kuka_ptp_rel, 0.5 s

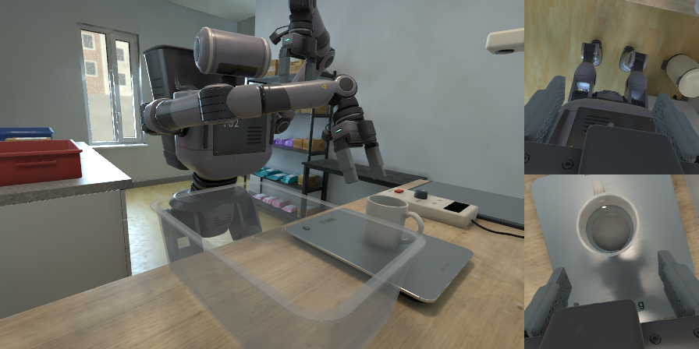R joints 98 -4 -85 55 69 -87 64, 598 17 162, 46 -5 -89, -9 -100 1, 94. L joints 147 13 -102 79 144 -103 66, 338 50 373, 0 0 -100, 0 -100 0, 94. Torso joints 357. Camera 889 -540 292, -74 63 -23, 64 76 4

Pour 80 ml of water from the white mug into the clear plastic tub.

R: PTP_REL {A1 -0.27, A2 -2.21, A3 0.02, A4 -3.70, A5 -0.32, A6 0.78, A7 -1.33}
L: PTP_REL {A1 -0.01, A2 0.05, A3 0.00, A4 0.03, A5 -0.01, A6 0.00, A7 -0.02}
